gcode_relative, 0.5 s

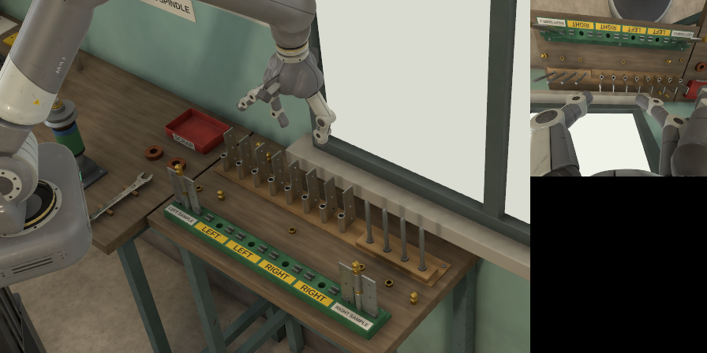R 603 94 302, -3 6 -100, -52 85 7, 74, tips 0 -57 176, 30 125 157, 0 40 178, -30 125 157. Camera 301 -1243 1365, 12 75 -65, 95 -28 -14

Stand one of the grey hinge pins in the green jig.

G91 G1 X0.0 Y0.0 Z0.0 A0.0 B0.1 C0.1 S39.5
M100 (thumb) 0.0 16.1 0.1
M100 (middle) 0.0 -10.7 0.1
